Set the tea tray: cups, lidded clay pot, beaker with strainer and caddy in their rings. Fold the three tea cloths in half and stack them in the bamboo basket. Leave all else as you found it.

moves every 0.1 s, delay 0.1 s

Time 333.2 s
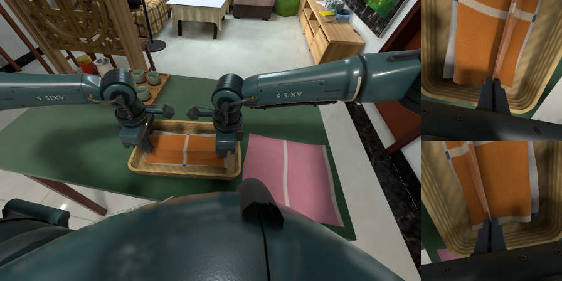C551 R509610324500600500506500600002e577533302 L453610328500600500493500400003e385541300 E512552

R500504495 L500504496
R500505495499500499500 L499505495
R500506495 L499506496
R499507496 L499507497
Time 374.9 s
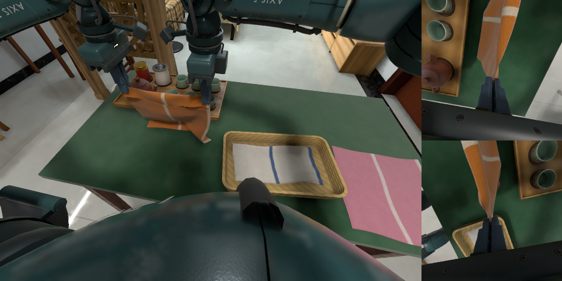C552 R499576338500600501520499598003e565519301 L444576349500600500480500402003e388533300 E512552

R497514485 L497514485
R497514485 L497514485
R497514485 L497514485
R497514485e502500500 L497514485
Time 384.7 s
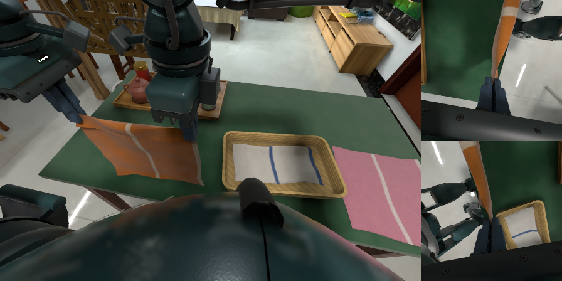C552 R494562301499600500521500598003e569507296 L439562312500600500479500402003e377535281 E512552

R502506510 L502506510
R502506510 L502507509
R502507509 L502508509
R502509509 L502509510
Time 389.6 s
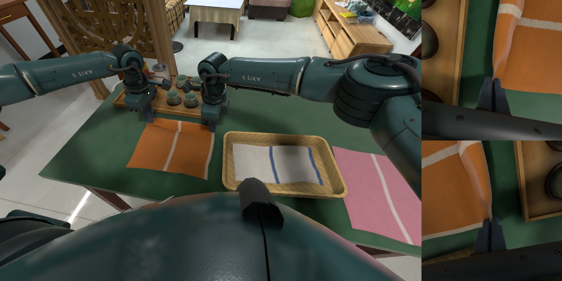C552 R503613350499600500521500598003e561542304 L449613361500600500479500402003e397548308 E512552

R500501505 L501501503
R502501507500499500500 L501501503
R503501508 L501501504
R502501508 L501502504501499500500
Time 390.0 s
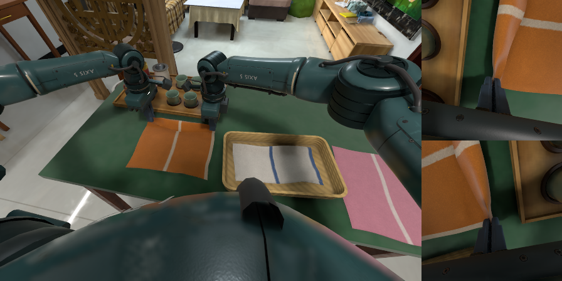C552 R504613352500600499520501598003e559542304 L449613362500600500479500402003e397549309 E512552

R501501506500500499500 L501502503
R501500504 L500501502
hold
hold
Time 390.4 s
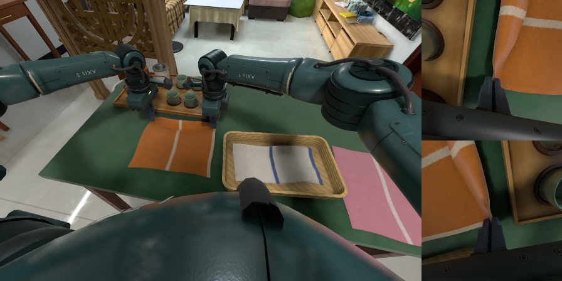C552 R504613355501600499520501598003e557543304 L449613363500600501480501402003e398549309 E512552

hold
R500500500500500500527 L500500500499500500527
hold
hold
hold
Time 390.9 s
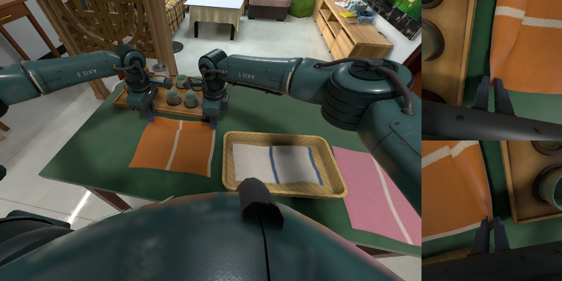C552 R505613355501600499520501598014e557543304 L449613363500600500480500402015e398549309 E512552

hold
hold
R500499500 L500499500
R500497500 L500497500
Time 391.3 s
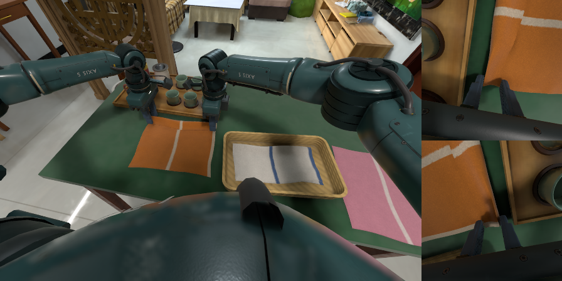C552 R504613355501600499520501598030e557543304 L449613363500600500480500402030e398549309 E512552

R500494500 L500493500
R500490500501500500500 L500488501
R499488497 L500487498
R499488492 L499488491
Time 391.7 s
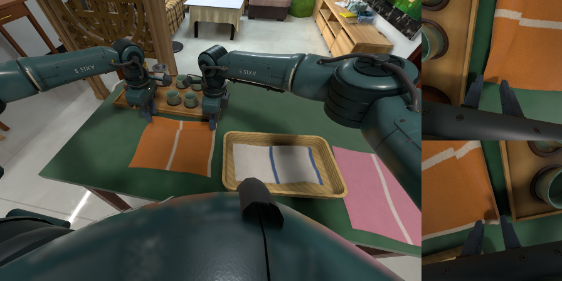C552 R504610354501600500520500598030e558542304 L449610363500600500480500402030e398548309 E512552

R498492486500500501500 L497491485
R497496483 L496495482
R496498481 L496499481
R496499481 L496500481
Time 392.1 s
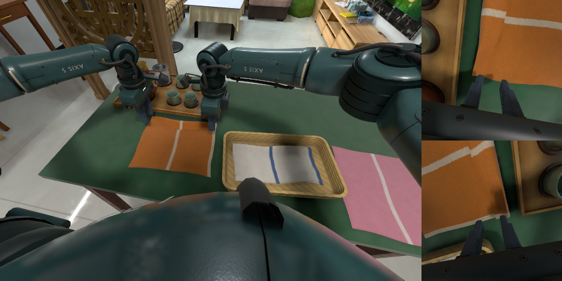C552 R503607348500600500519500598030e562538304 L448607357500600500480500402030e394547306 E512552

R497501482 L496501481
R497504483 L496504481
R497507485 L496507483
R497509487 L497509486499501499500
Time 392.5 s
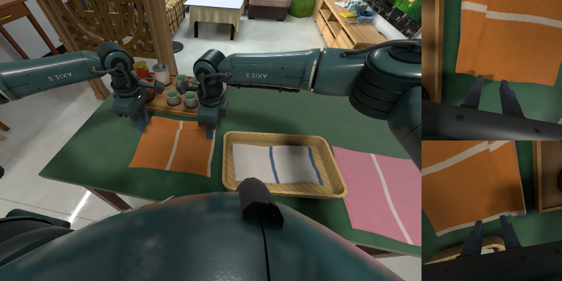C552 R502608341500600501520500598030e565537304 L446608349500600500480500402030e390546302 E512552

R498508490 L498508490
R499505493 L499505494
R499503496 L499503496
hold
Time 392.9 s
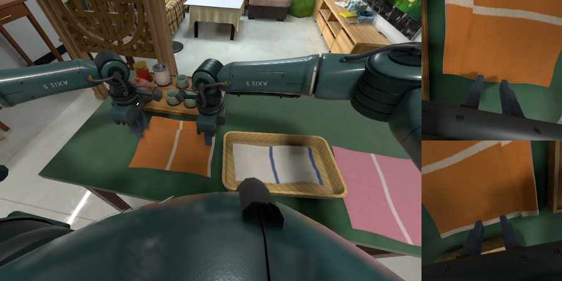C552 R501611337500600500520500598030e566538304 L446610345501600500480500402030e388547299 E512552

hold
hold
R500501501500500500516 L500501501500499501516
R501502501500499500500 L500502501500498501500
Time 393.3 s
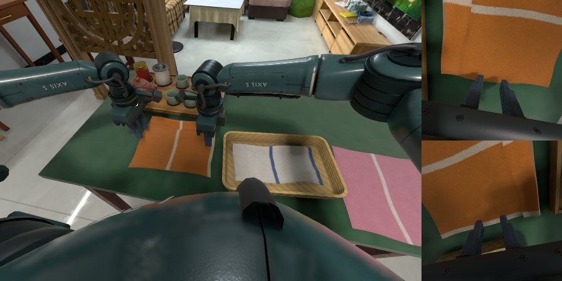C552 R501611337500600500520500598030e566538304 L446611345501600500480500402031e387547298 E512552

R501503502500497500500 L500504501500497500500e500496501
R501504504500496500500e498500499 L500505501500496500500e501499501
R501506504500495500500 L500506501500495501500e501502501
R502506504500495500500 L500508501500495501500e502502502
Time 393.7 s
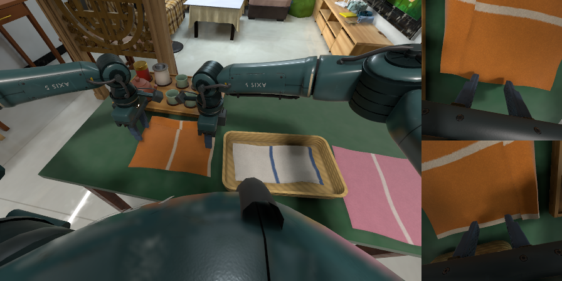C552 R500608336500600500514500599046e564534302 L444609343500600500486499401046e387543297 E512552

R502507503 L500508501500496500500
R500506501 L500507500
R499505500 L500505500
R500504500 L500504500
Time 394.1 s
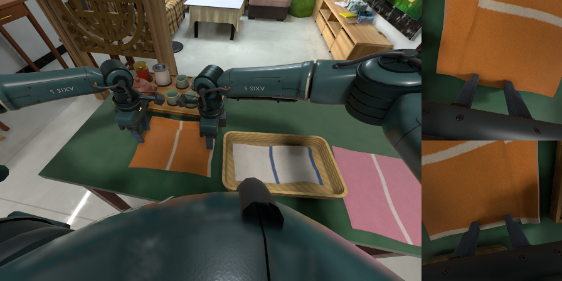C552 R502615339500600500512500599046e565540304 L446616346500600499489499401046e388548300 E512552

R501503500 L500503500
L500502500
R500501500
L500502500500500500500
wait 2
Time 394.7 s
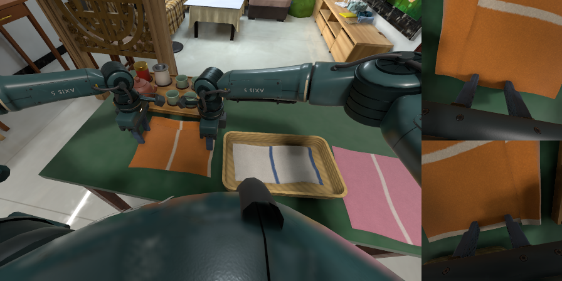C552 R502616339500600500512500599046e565541304 L446616346500600500489500401046e388548300 E512552

R500501500500500500497 L500502500500500500497
hold
R500501500500500500497 L500502499499500500497
hold
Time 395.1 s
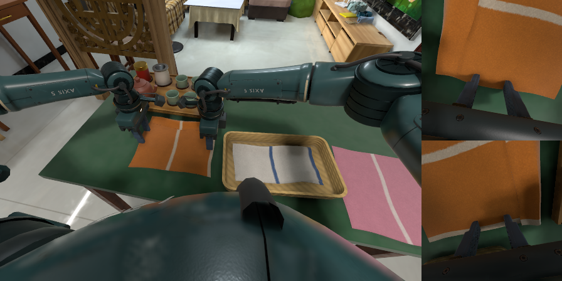C552 R502616339500600500512500599040e565541304 L446616346500600501489501401040e388548300 E512552

R500501501500500499497 L500502499499500500497
hold
R500501500500500500497 L500502499500500500497
hold
